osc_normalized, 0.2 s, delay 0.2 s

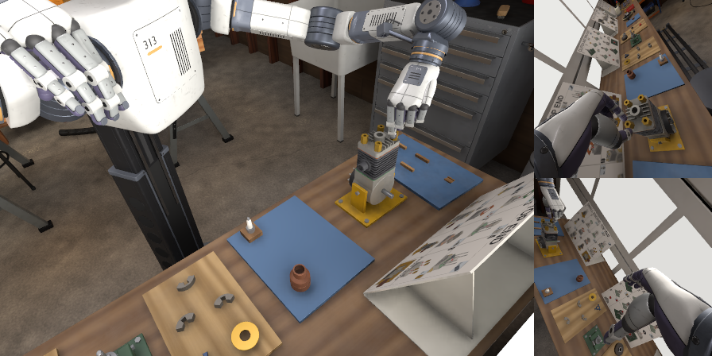R 293 -345 494, 0 0 -100, 100 0 0, 96, tips 15 -12 123, 21 106 124, 4 106 125, -13 107 122, -28 104 102. L 619 87 223, 0 1 -100, 22 98 1, 7, tips 15 -31 124, 16 -62 126, 7 -45 63, -10 -42 56, -22 -41 51. Base. Camera 659 -577 668, -37 65 -67, 91 41 -10

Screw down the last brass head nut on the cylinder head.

[0.000, 0.000, 0.000, 0.000, 0.000, 0.000, -1.00, 0.000, 0.000, 0.000, 0.000, 0.000, 0.000, 0.000, 0.000, 0.000, 0.000, 0.000, 0.000, 0.000, 0.000, 0.000, -0.002, 0.003, -0.007, -0.007, -0.002, 0.622, 0.81, 0.000, 0.000, 0.000, 0.000, 0.000, 0.000, 0.000, 0.009, 0.012, 0.000, -0.006, 0.025, 0.006, 0.013, 0.028, 0.000, 0.000, 0.000]
